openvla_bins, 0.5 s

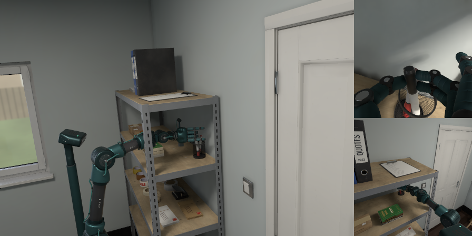R 121 107 1673, 87 -1 49, 48 -12 -87, 13, tips 0 -19 129, 35 77 145, 12 11 131, -12 12 130, -35 81 144. Camera 1884, -7 -98 -20

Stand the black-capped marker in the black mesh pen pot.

130 146 125 148 132 131 0 128 127 128 128 128 128 128 128 128 128 128 128 128 128 128
